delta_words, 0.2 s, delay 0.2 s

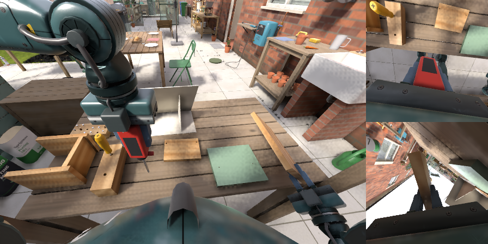R 383 436 214, -3 2 100, -66 75 -3, 18. L -106 240 187, 1 100 -1, 100 -1 0, 42. Base. Head 0 44. Camera 551, 0 70 72, 100 0 0

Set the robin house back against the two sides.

R left 17 up 15 away 4 tipaway 1 cw 1 tipleft 31 close 18 L up 1 close 10 B500500500
